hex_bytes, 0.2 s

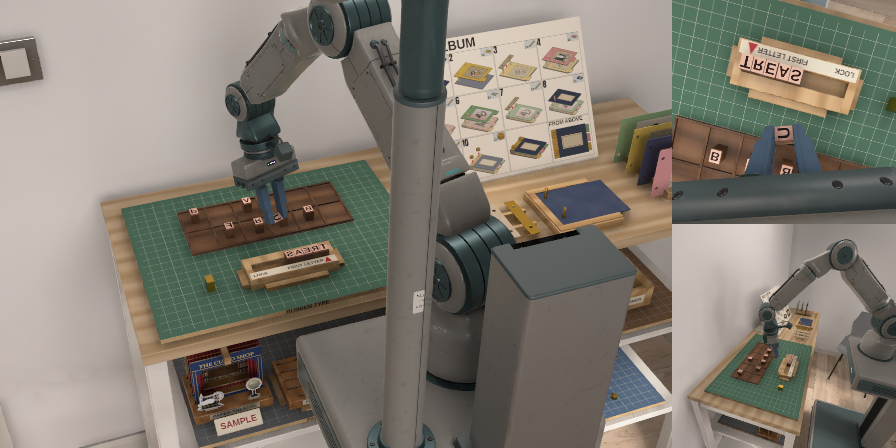R -117 1019 1394, 16 97 -19, -77 0 -64, 19. Base. Camera 1932, 0 60 80, 100 1 0

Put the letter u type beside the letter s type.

90E8D484E995A1F3C5FFF800800800
